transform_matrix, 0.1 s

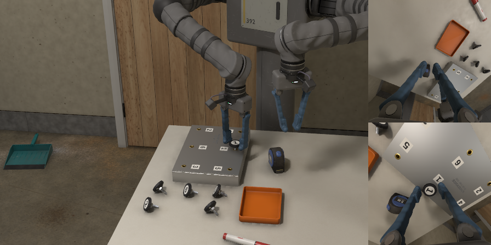R 488 117 869, 0 0 -100, -18 -98 0, 49. L 541 329 1006, 0 0 -100, 70 -71 0, 18. Camera 1888 979 1776, -71 -54 -45, -58 81 -5
right matrix: 0.983 -0.184 0.002 0.488 -0.184 -0.983 -0.004 0.117 0.003 0.004 -1.000 0.869; gripper: 0.049
left matrix: 0.711 0.703 0.003 0.541 0.703 -0.711 0.003 0.329 0.004 0.000 -1.000 1.006; gripper: 0.018

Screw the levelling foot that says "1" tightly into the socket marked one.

right matrix: 0.910 0.413 0.005 0.488 0.413 -0.911 -0.002 0.117 0.004 0.004 -1.000 0.870
left matrix: 0.711 0.703 0.003 0.541 0.703 -0.711 0.002 0.329 0.004 0.000 -1.000 1.006
